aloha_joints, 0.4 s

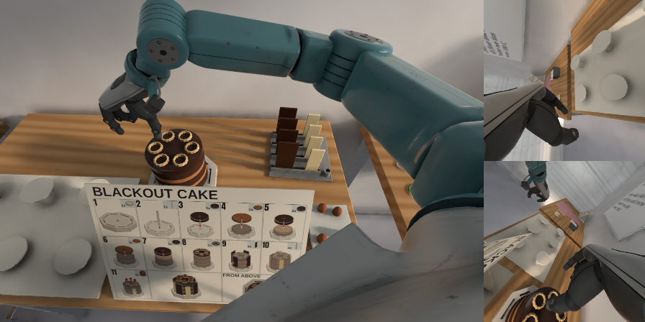R joints 80 28 -73 99 67 -67 17, 500 -32 1141, 4 -3 -100, 63 78 1, 43, tips 14 8 125, 15 88 126, 7 43 74. L joints 55 59 -63 111 25 -94 50, 472 410 1052, -14 48 -87, -97 -26 1, 21, tips 15 -22 124, 16 -72 126, 6 -43 74. Torso joints 435. Base. Head -31 52. Camera 96 -38 1485, 53 -31 -79, -51 -86 0
[0.959, 1.033, -1.102, 1.931, 0.433, -1.646, 0.869, 0.22, 0.015, -0.022, 0.124, 0.016, -0.072, 0.126, 0.006, -0.043, 0.074, 1.390, 0.497, -1.271, 1.735, 1.164, -1.176, 0.304, 0.45, 0.014, 0.008, 0.125, 0.015, 0.088, 0.126, 0.007, 0.043, 0.074, 0.435, 0.000, 0.000, 0.000, -0.533, 0.909]

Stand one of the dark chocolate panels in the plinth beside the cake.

[0.960, 1.033, -1.102, 1.932, 0.434, -1.648, 0.868, 0.22, 0.015, -0.022, 0.124, 0.016, -0.071, 0.126, 0.006, -0.044, 0.074, 1.335, 0.753, -1.266, 1.798, 1.242, -1.088, 0.099, 0.46, 0.015, 0.007, 0.125, 0.015, 0.087, 0.126, 0.007, 0.043, 0.074, 0.435, 0.000, 0.000, 0.000, -0.532, 0.909]
